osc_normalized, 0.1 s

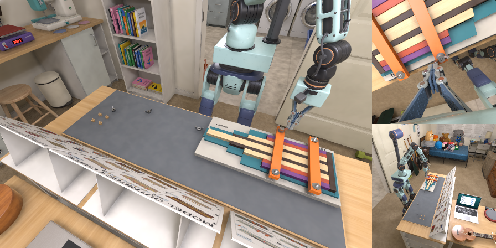R 322 305 104, 0 -1 -100, -16 -99 1, 0. Base. Camera 949 151 610, -64 -31 -71, -42 91 -1

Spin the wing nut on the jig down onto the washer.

[0.067, -0.055, -0.005, 0.005, -0.003, 0.009, 1.00, 0.000, 0.000, 0.000]
